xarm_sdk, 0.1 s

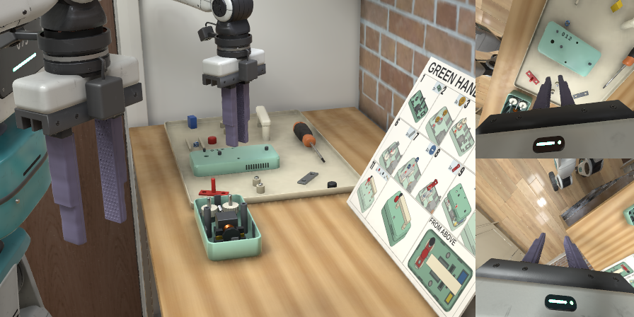R 323 -330 237, 0 0 -100, 52 85 0, 49. L 428 332 93, 0 0 -100, 62 79 0, 19. Base. Camera 529 -1031 574, -7 93 -36, 100 6 -3
right.set_servo_cartesian([322.8, -330.4, 236.7, -180.0, 0.0, 148.5])
right.set_gripper_position(325)
left.set_servo_cartesian([427.7, 332.2, 93.1, -179.8, 0.2, 141.8])
left.set_gripper_position(125)
base.move(0.0, 0.0, 0.0)

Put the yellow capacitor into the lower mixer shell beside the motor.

right.set_servo_cartesian([322.8, -330.4, 236.5, -179.9, 0.0, 148.5])
left.set_servo_cartesian([430.4, 390.6, 93.0, -179.8, 0.2, 149.7])
left.set_gripper_position(135)
